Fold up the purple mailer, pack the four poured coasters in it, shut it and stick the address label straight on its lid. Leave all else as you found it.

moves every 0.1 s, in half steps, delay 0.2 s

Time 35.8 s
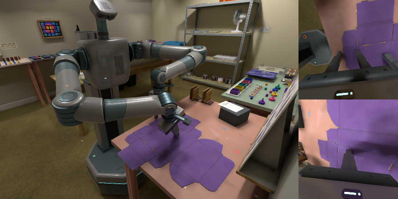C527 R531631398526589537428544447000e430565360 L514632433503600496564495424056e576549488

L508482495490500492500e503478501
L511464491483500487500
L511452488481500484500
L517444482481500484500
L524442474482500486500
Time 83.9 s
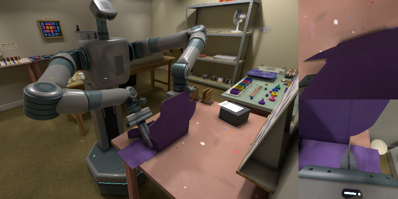C527 R499630378542577452422502437003e415554353 L534622408499600496416497445021e570523481

L523582526
L524568523
hold
R506504499500500500500 L506504499500500500500
hold
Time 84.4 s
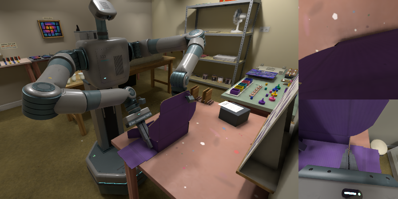C527 R499630377542577452423502437003e414554353 L534628408503600500418502443022e568527477

hold
L504504502498500504496
R502504499
L498506504499500503504
L496496505498498504500
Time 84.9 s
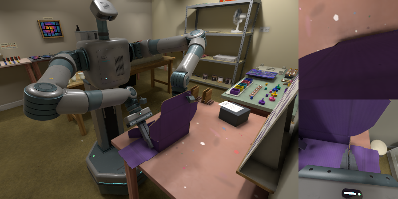C527 R500630377541577452423501436003e415554353 L535627408503600501418503443022e568526477

L496478505499492506500
L494452506499488506500
L494426509499488506500e503460520
L493420511
L497426514499496503500
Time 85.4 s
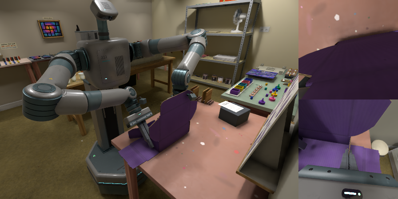C527 R501630378544577453423505436002e413554352 L534622408500600500421500439026e569523480

L504446521
L514466529
L522478538
L525484543
L524488542
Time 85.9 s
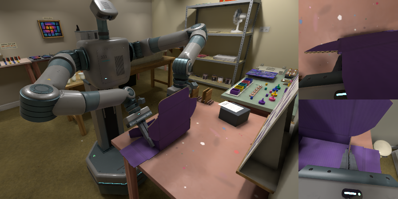C527 R502629379547576456425508434003e412554352 L534613412497600498422496438023e571518485

L518490533
hold
L512492519
hold
hold
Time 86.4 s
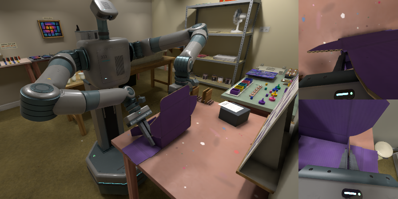C527 R502629380548576456427507432007e412554352 L535612414497600496422495438022e573518490

hold
L518514517
L523540518508502495500e501520490
L532572520508506495500e504538488
L537590522507508496500e506550487
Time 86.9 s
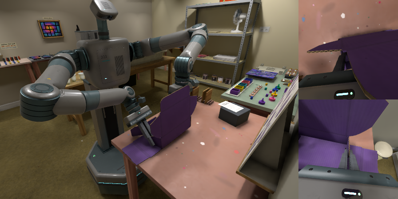C527 R502629380547577456427506432007e413554352 L536616415497600496422495438022e573519490

L537594522
L538606523508504495500
R490512476 L535608523
L530590521
L524574520
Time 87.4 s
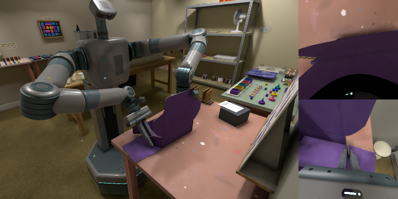C527 R501630380546577455426505432013e413554353 L539627415499600498419498441021e573527486

R504502500500500500500 L504504500500500500500
hold
hold
L505504504498500504496
hold
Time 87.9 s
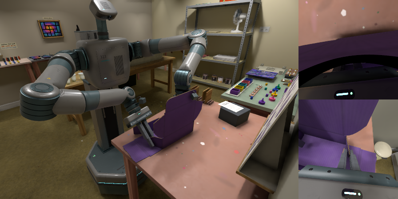C527 R503630381548577458429506430006e413554352 L539627414501600499419500441024e572526485

hold
hold
R493508488 L491502501501500502515
R493516488 L480496494
R490524487 L476486491
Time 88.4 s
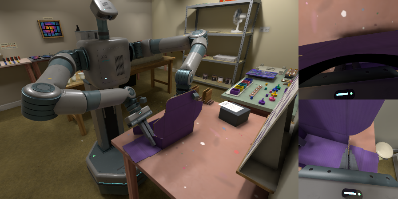C527 R503630381548577457429505430004e413554352 L539627413500600499419500442023e573526485

R490530487 L480474494501500502500
L483452496e493474497
R493530493 L489436497e494462506
L494426499e495456510
L497430502e497462514
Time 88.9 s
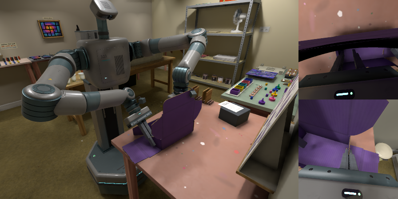C527 R503630380549575455429506430003e413555352 L535619412500600500419500442034e571523483

L507444507e502472518
L516462514e508484524
L530480521e514492534
L540492530e518498541
L546500532e521502546
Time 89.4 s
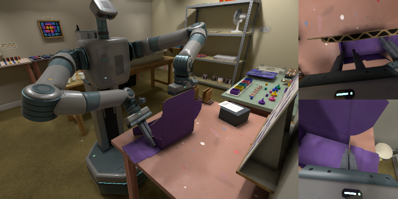C527 R503630380549575455428506430003e413555352 L537610415500600500419499442034e572517488

L545502531
L532502520
hold
hold
hold
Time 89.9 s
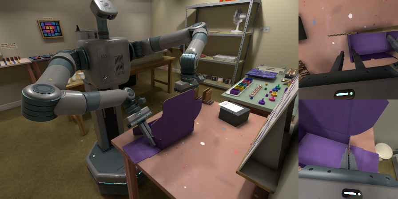C527 R503630380549575455428505430003e413555352 L545610420499600499419499442034e575517495

hold
hold
hold
L496500498
hold
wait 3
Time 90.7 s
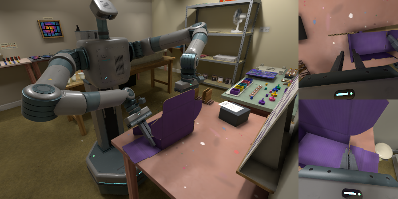C527 R503630380549575455428505430003e413555352 L545610420500600500419499442034e575517495

L496498490500502500500
L494496483500504500500
L492494476
L492494476502504499500
L494496483
L496502490
L498516497
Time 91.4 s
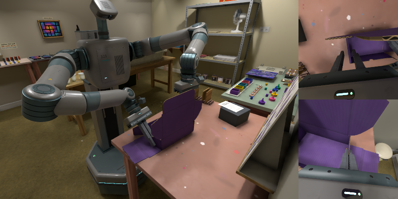C527 R503630380549575455428505430003e413555352 L543609417500600500417500444034e573517491

L499536498
L500556500
L500570500e503536486
L502580499e503540486
L500586500
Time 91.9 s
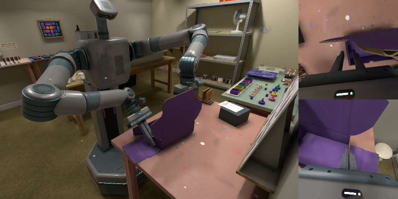C527 R503630380549575455428505430003e413555352 L543615416500600500417500444034e574521490

L499578498
L498566501
L500550500
L500540500
L500532500
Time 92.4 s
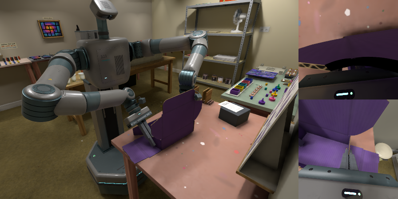C527 R503630380549575455428505430003e414555353 L543631416500600500417500444034e574530487

hold
hold
hold
R496518493506516506537 L500528500503500498466
R498506489505528508500 L500532500
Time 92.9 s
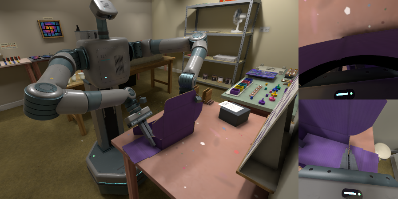C527 R503630380548575454428503431003e414555353 L543632416499600499417499444034e575531487

R498496485503538512500
R500486486503538512500
R503482493503528508500
hold
hold
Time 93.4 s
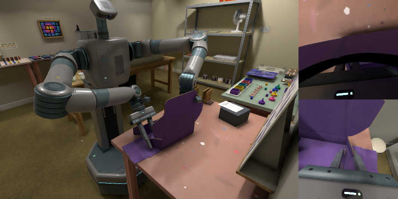C527 R503629379534578448416500446040e424554356 L543632416499600499417499444018e575531487

hold
hold
hold
hold
R501502497
R502504496
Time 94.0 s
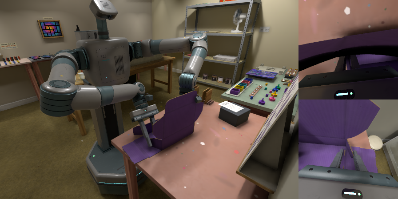C527 R503628379531579447414499449040e425553356 L543632416499600500417499444016e574531487

hold
hold
hold
hold
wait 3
R508502514501498502500
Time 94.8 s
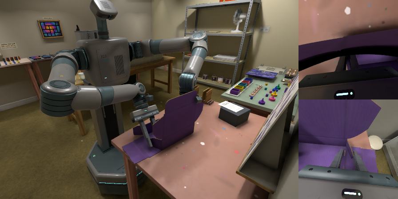C527 R503628379531579447414499449040e425554356 L544632416499600500417499444013e575531487

R517502527504494502500
R525502541508490502500
R532502544513488501500
R537500536521484496500
R544498525529480489500
R547496508537478484500
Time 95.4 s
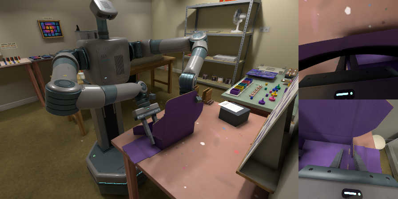C527 R507628385533581452417501445040e429554357 L544632416499600500417499444012e575531487

R551492494541478482500
R545492486532484487500
R538494481522492493500
R522496486
R511498491
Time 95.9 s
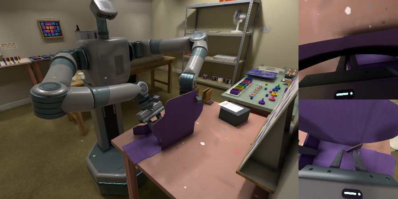C527 R517627386545586478426522437040e418554354 L544632416499600500417500444012e575531488

R502500496502498499500
hold
hold
R501502497500500500500
hold
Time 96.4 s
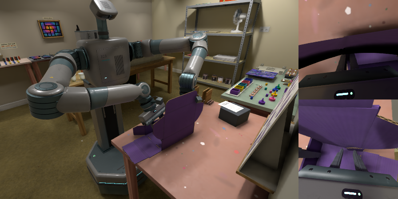C527 R519627385546587481427525437040e417554353 L544632416499600500417500444010e575531487

hold
R486502511499504510500
R469504526498508520500
R446504538497512533500e554464516
R432504538495514541500e562462520
R430498527496512538500e547460515
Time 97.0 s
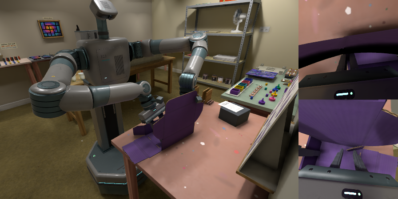C527 R513627390534592479421515440040e421552355 L544632416500600500417500444010e575531487

R436488514502508529500e519472507
R438470499513502520500
R437452485525500510500
R424448472533498508500
R414450464538498507500
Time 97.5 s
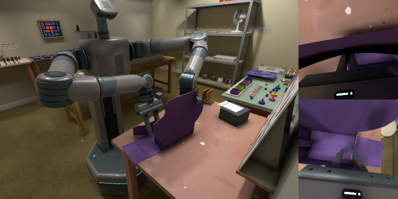C527 R501623392517597482418504444040e422545355 L544632416500600500417500444010e574530487

R415458466536498508500
R428468474530498507500
R440480498520500506500
R449488520513500506500
R447494552
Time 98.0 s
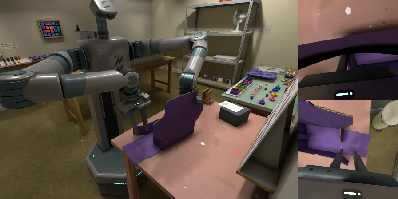C527 R485615386513599504418513445040e399543350 L544632416500600500417500444010e575530487

R447498573e487496499
R448502579e492496498
R456506572e503498501
R466520554e502510499
R477534538e503522498
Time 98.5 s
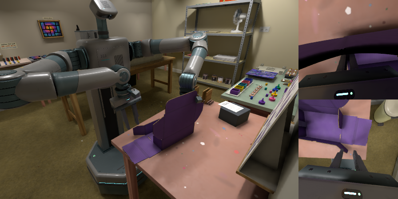C527 R475614400512599507418513445040e396542349 L544632416500600500417500444010e575531487

R485554521e500536500 Le496518486
R493568507e500546500
R499570494e498544501
R506562480e493538500
R513542461e487520499
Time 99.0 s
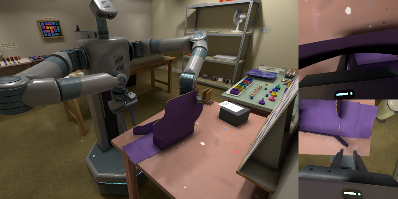C527 R471625404511599507418513445040e396549349 L544632416500600500417500444010e575531487

R520524445
R529510433
R536504426
R543500433
R552500447
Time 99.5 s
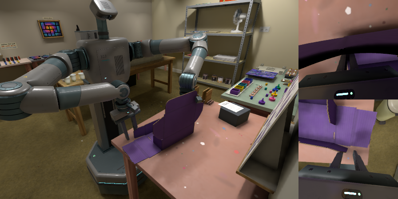C527 R476630394511599507418513445040e394551349 L544632416500600500417500444010e575531487

R559500466
R565502483
R568502503
R567500520
R558500537
